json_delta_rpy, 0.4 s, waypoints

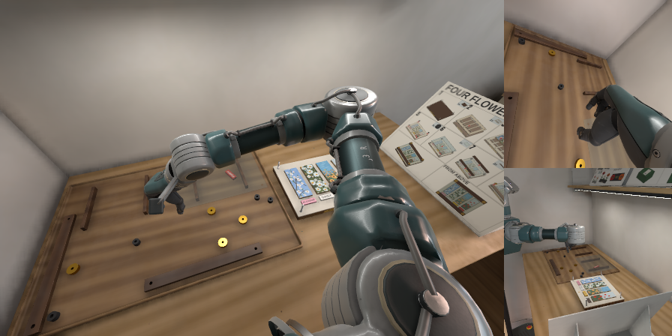R 477 -60 106, -1 0 -100, 82 57 0, 25, tips 15 19 124, 15 75 125, 6 43 74, -10 40 66, -21 39 59. Base. Head -38 46. Camera 117 -53 558, 55 -42 -72, -61 -79 0

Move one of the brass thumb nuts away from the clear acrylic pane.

{"arm": {"position": {"x": -18.2, "y": -88.8, "z": -32.7}, "rotation": {"roll": 0.2, "pitch": -0.1, "yaw": 12.2}, "grip": 0.25, "thumb": {"thumb_x": 0.1, "thumb_y": -0.2, "thumb_z": 0.0}, "index": {"index_x": -0.1, "index_y": 0.0, "index_z": 0.0}, "middle": {"middle_x": -0.1, "middle_y": 0.0, "middle_z": 0.1}, "ring": {"ring_x": 0.0, "ring_y": 0.0, "ring_z": 0.1}, "little": {"little_x": -0.1, "little_y": -0.1, "little_z": 0.4}}, "base": {"forward": -0.5, "left": -0.5, "turn_left": 0.0}}
